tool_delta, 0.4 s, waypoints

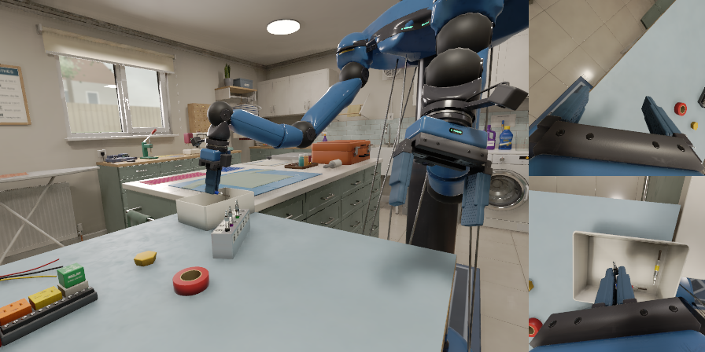R -166 163 772, -19 98 3, 37 4 93, 9. L 235 113 353, -31 87 -38, -95 -30 10, 94. Camera 256, -1 17 99, 100 4 0

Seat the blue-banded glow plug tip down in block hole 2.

R473474435507540493491 L500500500
